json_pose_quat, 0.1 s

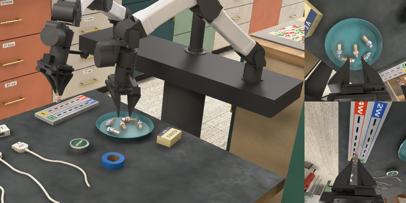R 569 -107 74, 31 -1 -95, -5 100 -3, 15. L 500 104 50, -3 -12 -99, 85 -52 3, 34. Camera 1528 945 697, -74 -53 -41, -61 79 8
{"right": {"position": [0.569, -0.107, 0.074], "rotation": [0.159, -0.029, 0.987, -0.012], "gripper": 0.015}, "left": {"position": [0.500, 0.104, 0.050], "rotation": [0.045, 0.871, 0.486, -0.045], "gripper": 0.034}}

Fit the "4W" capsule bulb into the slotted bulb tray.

{"right": {"position": [0.571, -0.110, 0.067], "rotation": [0.157, -0.022, 0.987, -0.005], "gripper": 0.011}, "left": {"rotation": [0.045, 0.871, 0.487, -0.045]}}
